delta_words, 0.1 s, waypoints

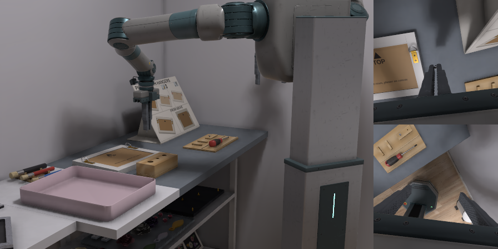R 379 284 2236, 0 100 0, 91 0 40, 128. L -172 477 2144, 1 100 0, 55 0 84, 7. Base. Camera 580, 0 21 98, 100 0 0

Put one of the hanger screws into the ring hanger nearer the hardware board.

R right 0 tipaway 0 L left 58 down 19 near 39 tipaway 1 close 7 B500500500
